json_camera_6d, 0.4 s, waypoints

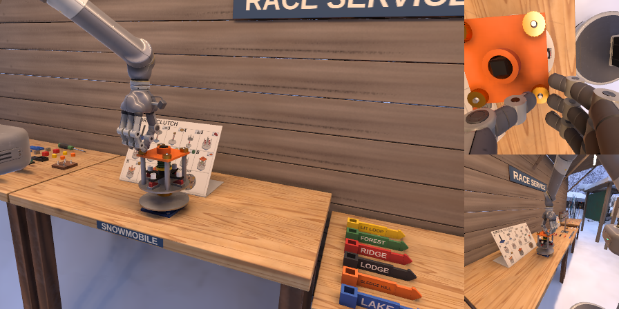R -300 -37 1019, -5 96 26, -53 20 -82, 14, tips 0 -19 175, 30 17 178, 0 18 178, -30 17 178. Base. Camera 496, 5 -96 -27
{"arm": {"position": [-0.300, -0.037, 1.019], "rotation": [0.845, 0.181, -0.503, -0.532, 0.198, -0.823], "gripper": 0.014, "thumb": [0.000, -0.019, 0.175], "index": [0.030, 0.017, 0.178], "middle": [0.000, 0.018, 0.178], "ring": [-0.030, 0.017, 0.178]}, "base": [0.000, 0.000, 0.000]}

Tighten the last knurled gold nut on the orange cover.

{"arm": {"position": [-0.298, -0.037, 1.019], "rotation": [0.934, -0.051, 0.354, 0.355, 0.265, -0.897], "gripper": 0.015, "thumb": [0.000, -0.020, 0.175], "index": [0.030, 0.018, 0.178], "middle": [0.000, 0.018, 0.178], "ring": [-0.030, 0.018, 0.178]}, "base": [0.000, 0.000, 0.000]}
